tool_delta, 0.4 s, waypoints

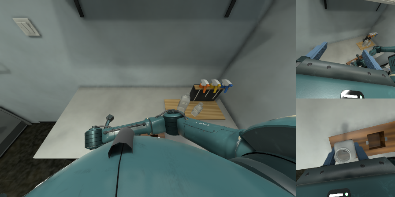R -192 554 197, -1 93 37, 100 0 3, 53. L -452 35 152, 49 42 76, 83 2 -55, 110. Base. Head -11 50. Camera 655, 0 76 65, 100 0 0

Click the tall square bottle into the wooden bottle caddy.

R500500497500500500517 L500500500 B500500500
